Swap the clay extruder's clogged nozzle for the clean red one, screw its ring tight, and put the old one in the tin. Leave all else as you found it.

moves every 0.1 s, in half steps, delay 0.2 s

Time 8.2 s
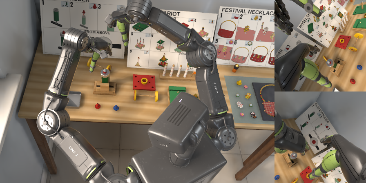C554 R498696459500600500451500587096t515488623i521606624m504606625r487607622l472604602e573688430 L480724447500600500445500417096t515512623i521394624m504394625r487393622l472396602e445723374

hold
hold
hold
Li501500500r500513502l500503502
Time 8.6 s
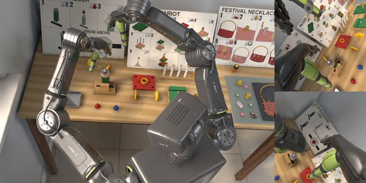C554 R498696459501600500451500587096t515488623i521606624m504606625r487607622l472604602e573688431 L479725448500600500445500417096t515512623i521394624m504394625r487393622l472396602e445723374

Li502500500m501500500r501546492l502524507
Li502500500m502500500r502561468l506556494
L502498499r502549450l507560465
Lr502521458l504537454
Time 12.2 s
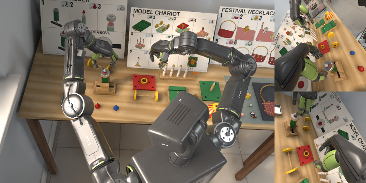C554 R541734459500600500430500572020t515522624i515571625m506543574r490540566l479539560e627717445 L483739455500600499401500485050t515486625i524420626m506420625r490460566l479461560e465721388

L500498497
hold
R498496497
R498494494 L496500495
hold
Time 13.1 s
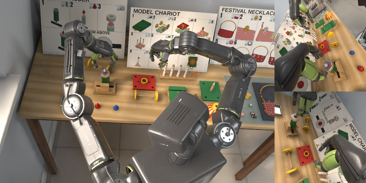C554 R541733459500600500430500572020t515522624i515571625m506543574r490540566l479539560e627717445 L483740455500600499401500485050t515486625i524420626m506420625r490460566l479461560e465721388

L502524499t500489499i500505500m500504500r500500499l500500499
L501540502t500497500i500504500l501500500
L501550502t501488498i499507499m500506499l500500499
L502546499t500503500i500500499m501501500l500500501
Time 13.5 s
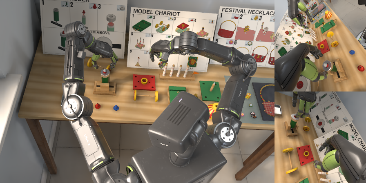C554 R541733459500600500430500572020t515522624i515571625m506543574r490540566l479539560e627717445 L483742455500600500401500485047t515483624i524422626m506421625r490460566l479461559e463724388

L500532497i500499500
L498514497503500500500t499506501m500498501r500500501
hold
L500498497
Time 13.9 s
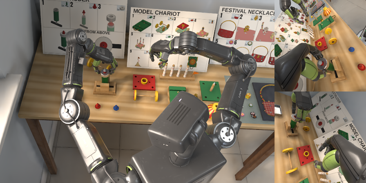C554 R541733459500600500430500572020t515522624i515571625m506543574r490540566l479539560e627717445 L483752456500600500401500485041t515481624i523425625m507425625r490460566l478461560e460732387

hold
hold
hold
L499498496500498500500t500494500i500505500m500505500
L499498496500496500500
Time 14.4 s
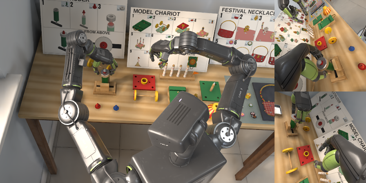C554 R541733459500600500430500572020t515522624i515571625m506543574r490540566l479539560e627717445 L483752456500600500401500485044t515483624i523424625m506424625r490460566l478461560e460732387

L498498497500490500500t500494500i500505500m500505500
L498498497500480500500t500499500i500501500m500501500
L498498497500464500500t501485496i499507498m500507497r500499498l501500498
L498498497500446500500t503471491i498514496m500513495r500500497l501500497
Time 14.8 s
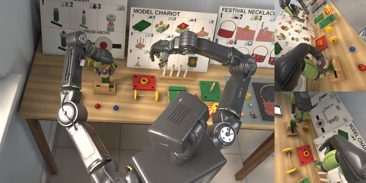C554 R541733459500600500430500572020t515522624i515571625m506543574r490540566l479539560e627717445 L483752456500600500403500477036t514478625i524428626m506428626r490460566l478461560e457733386

L498498497499430498500t505464486i498518494m500517493r500500497
L499498496499416498500t504467487i498518495r500500497l501500497
L501498494500408500500i498519495m499517494r500500497
L501500494500404500500t504469488i497518495r500500497l500500498
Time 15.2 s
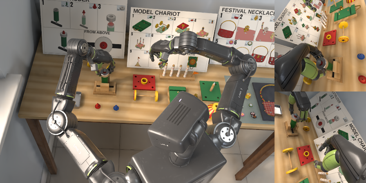C554 R541733459500600500430500572020t515522624i515571625m506543574r490540566l479539560e627717445 L483753456499600500426499433031t515475624i524429625m506429625r490460563l479461557e447739378

L502500496499404498500t504471490i497517496m499516495r500500497l500500498
R499498498 L500500497499406498500t504474491i497516496m500514495l500500498
L500502497499404498500t503477493i498514497m501512496r500499497l500499498
L500502497499404498500t502479494i498513497m501511497l500499498
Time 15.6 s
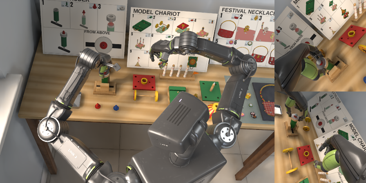C554 R541733459500600500430500572020t515522624i515571625m506543574r490540566l479539560e627717445 L483753455499600500488500401031t515475624i524429625m505429625r490460559l479461554e443738373

L500500497499404498500t501480494i498512497m500510497l500499498
L502502499497404500500t502481495r500499499
L500502500497404500500l500499499
L502500499497404500500t502478494i499512497r499499499
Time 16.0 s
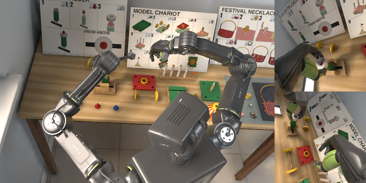C554 R541733459500600500430500572020t515522624i515571625m506543574r490540566l479539560e627717445 L483752455500600501556500417032t515476624i524429625m506430625r490459557l478459552e450733380

L503502498497404500500t502475492i499513497m500511497r499499499
L503502498496404501500t503473492
L503502498497404500500t504473491i498514497m500512496r500498499
L500502497497408500500t504473491m500513496
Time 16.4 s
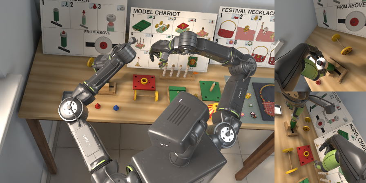C554 R541733459500600500430500572020t515522624i515571625m506543574r490540566l479539560e627717445 L483752456499600500596501473031t514476624i524429625m506430625r490458556l478458551e464721388

L502500499498422497500
L502500499499440498500t504474492m500512496
L502500499500468497500
Lt504476493i498513497m500511497
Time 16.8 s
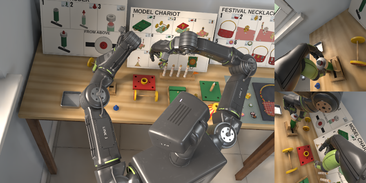C554 R541733459500600500430500572020t515522624i515571625m506543574r490540566l479539560e627717445 L483752456499600500595501531031t514476624i524429625m506430625r490457556l478458551e483709391

Lt503478494i498512497
Lt503479494i498511497m500510497
Lt502485496i498508498m500507498e506494498
L500500497500504500500t501496499i500502499m500502499
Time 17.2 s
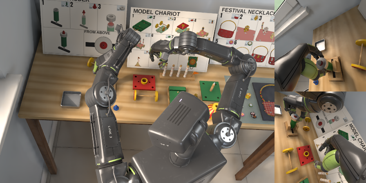C554 R541733459500600500430500572020t515522624i515571625m506543574r490540566l479539560e627717445 L483752456500600500594500535032t515476624i524429625m506430625r490457556l478458551e484709392

L500500497500512500500t500501500i500499500m500499500
L500500497500532497500t500503500i500497500m500497500e463500491
L500500497500552497500t499503500i500496500m500496500e438502482
L499498498502574499500
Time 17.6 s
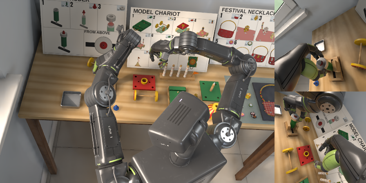C554 R541733459500600500430500572020t515522624i515571625m506543574r490540566l479539560e627717445 L483752456499600500597501524036t515478624i525427625m506428625r490457556l478458551e481707390

L500496497503590500500t500502500i500499500e425474454
L502496496502594499500t500502500i500501500r500502504l500501501
L499496496502596499500i499501500r500501503l501502505
L498496497502594499500r500502507l500501504
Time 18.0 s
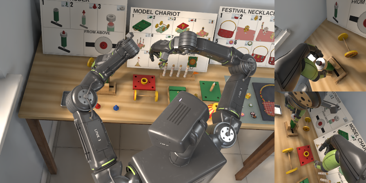C554 R541733459500600500430500572020t515522624i515571625m506543574r490540566l479539560e627717445 L484752456500600500593500462041t515481624i525425625m506425625r490457557l478459551e465704381

L498498497502596499500r500501504l500501503
L500498497502596499500r500500504l500500502
L499498498502594499500r500500502
L498498497502596499500r500500502l501500502e452540466
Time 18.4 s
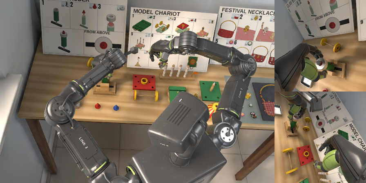C554 R541733459500600500430500572020t515522624i515571625m506543574r490540566l479539560e627717445 L484752456500600499545500411042t515482624i524425625m506425625r490459563l478460556e449709371

L498498497502596499500r500500502
L497498500502594499500r500500502l500500502
L497500500502596499500r500501501
L497500500502598499500r500501501l500500501
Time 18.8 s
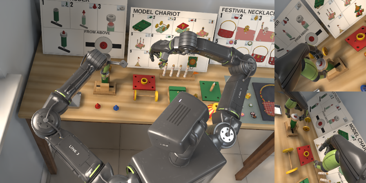C554 R541733459500600500430500572020t515522624i515571625m506543574r490540566l479539560e627717445 L483752456499600500475499403042t515482624i524425625m506425625r490459565l479460558e441718367

L499498498502596499500
L499498498502596499500
L500500497503592500500e559504561
L502500499501578502500
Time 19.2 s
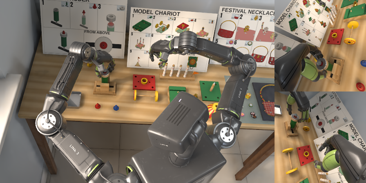C554 R541733459500600500430500572020t515522624i515571625m506543574r490540566l479539560e627717445 L483752456500600500417500444042t515482624i524425625m506425625r490460566l478461559e446727375

L502498499501558502500
L500498497501532502500
hold
L498498497500502500500t500499500
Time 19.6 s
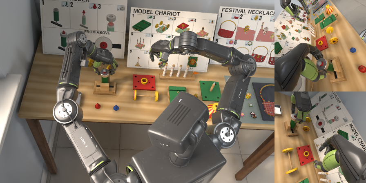C554 R541733459500600500430500572020t515522624i515571625m506543574r490540566l479539560e627717445 L484753456500600500401500484042t515482624i524425625m506425625r490460566l478461559e457726385

hold
hold
Lt500496500i500504500m500504500
L499498498500494500500
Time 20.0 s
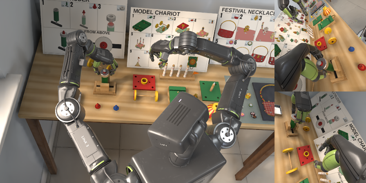C554 R541733459500600500430500572020t515522624i515571625m506543574r490540566l479539560e627717445 L483753456500600500401500486041t515481624i524425625m506425625r490460566l478461559e458726385

L498498497500486500500t500501500i500504500m500504500
L499498496500470500500t500499500i500499500m500499500
L500496497500450500500t502485497i499505499m500505498r500500498l501500499
L498498497500428500500t503472492i499512497m500511496r500500497l501500497
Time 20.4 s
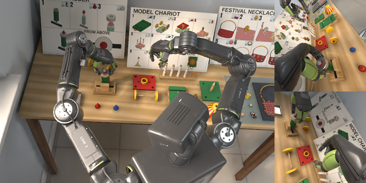C554 R541733459500600500430500572020t515522624i515571625m506543574r490540566l479539560e627717445 L483753456500600500403500474037t515480624i524429625m506428625r490460566l478461559e454726382

L499498496500414500500t503470491i498515497m500513496
L502498496500410500500t503473491i498515496r500500497l500500498
L503498498499408498500t504470489i498518495m499515495r500500497l500500498
L502500499499408498500t504469489l500500498
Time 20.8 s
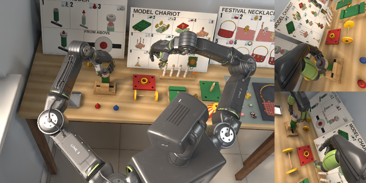C554 R541733459500600500430500572020t515522624i515571625m506543574r490540566l479539560e627717445 L483753456499600500435499424032t514476624i524429625m506430624r490460563l479460556e442726371

L502500499499408498500t504472491i498516496m500514496r500500497l501499498
L503500498499408498500t504475493i497513497m500511497l501499498
L502500499498408501500t504478494i498511498m500509498r500499497l500499498
L502500499498408501500t503482496i498509498m500507498l500500498
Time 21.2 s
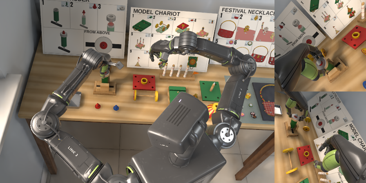C554 R541733459500600500430500572020t515522624i515571625m506543574r490540566l479539560e627717445 L483752456500600500498500400031t514476624i524430625m506430624r490460560l479460554e442718367

L502500499497406500500t503485496i499508498m501506498r500499498l500499498
L500502500497406500500t503487497i499507498m501505498
L499502498497406500500t503488498m500505499r499499499l500499499
L500500497497406500500t503482496i498509498m500507498
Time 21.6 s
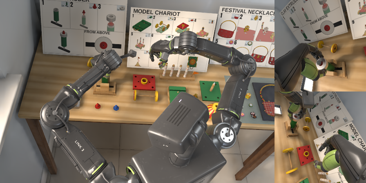C554 R541733459500600500430500572020t515522624i515571625m506543574r490540566l479539560e627717445 L483752456500600500561500421032t514477624i524430625m506430624r491459557l479459551e451711374

L500500497497406500500t504476494i498511498m500509498r499499499
L500500497496408501500t504475493m500509497r500498499
L499500498496408501500i499512497m500510497
L500502497497412500500t504477493
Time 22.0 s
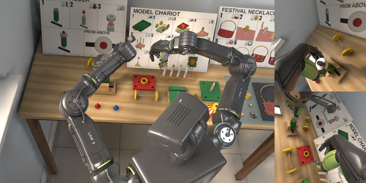C554 R541733459500600500430500572020t515522624i515571625m506543574r490540566l479539560e627717445 L483752456500600501598500478032t514477624i524430625m506431624r490458556l478458551e466710385

L500504497497426500500t504478494i498511497m500509497
L500502497497448500500t505479495i498510498m500508498
L500500497499472498500t505479495i498509498
hold
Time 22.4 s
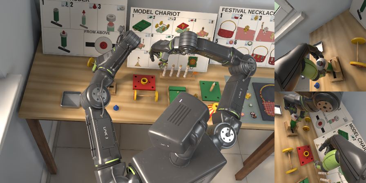C554 R541733459500600500430500572020t515522624i515571625m506543574r490540566l479539560e627717445 L483752456499600500595501531032t514477624i524431625m506431624r490457556l478458551e483709391

Lt504481495
Li499509498m500507498
L499498498500500500500t504481496
hold
hold
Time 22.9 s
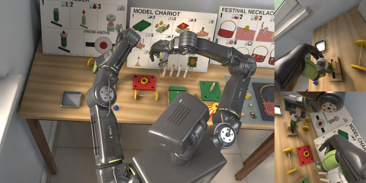C554 R541733459500600500430500572020t515522624i515571625m506543574r490540566l479539560e627717445 L483752456499600500594501535032t514477624i524430625m506431624r490457556l478458551e485709392

hold
L500500497499504498500t503487497i499506499m500505499
L500502497499510498500t501496500i500502500m500501500
L500502497499528498500t500501500i500499500m500499500
L500502497500550497500t500503500i500497500m500496500e445494481
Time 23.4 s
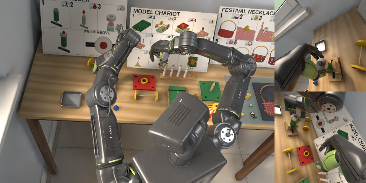C554 R541733459500600500430500572020t515522624i515571625m506543574r490540566l479539560e627717445 L483752456499600500594501533033t514478624i524430625m506431625r490457556l478458551e484708391

L500500497500572497500t500503500i500496500
L499498496499588498500
L501494494500594500500e416498456
L502496496502596499500
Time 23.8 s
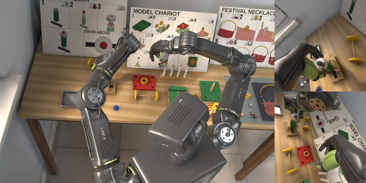C554 R541733459500600500430500572020t515522624i515571625m506543574r490540566l479539560e627717445 L483752456499600500600501491040t514481625i524427625m506427625r490457556l478458551e469706385

L502498496502596499500r500502503l500501503
L499498496502596499500m500499501r500501503e428516449
L499498496502596499500r500502506l501502506
L499498496502596499500t501499500
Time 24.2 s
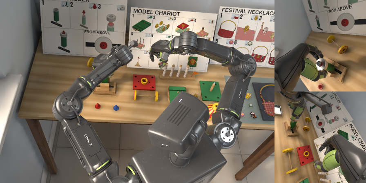C554 R541733459500600500430500572020t515522624i515571625m506543574r490540566l479539560e627717445 L483752456499600500569500427041t514482625i524426625m506427625r490458558l478459552e452708374

L499498498502596499500l500500503
L499498498502596499500r500500502l500500502
L499498498500596500500r500500502l500500502
L499498498500596500500r500500502e494542509
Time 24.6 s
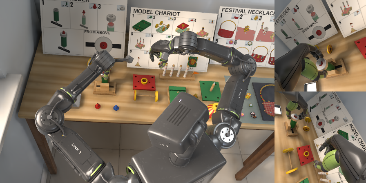C554 R541733459500600500430500572020t515522624i515571625m506543574r490540566l479539560e627717445 L483752456499600500504500400041t515481625i524426625m506426626r490459563l479460557e441718367

L499500498500596497500r500500502
L499500498502596499500l500501501
L499500498502596499500
L500498500500594500500e563504560
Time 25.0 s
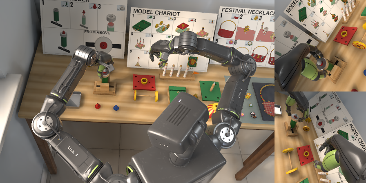C554 R541733459500600500430500572020t515522624i515571625m506543574r490540566l479539560e627717445 L483752456500600500437500423041t515481625i524426625m506426626r490459565l479460559e443726372

L502500499503582500500
L502498499503562500500
L500498497501534502500
L499498496500512503500
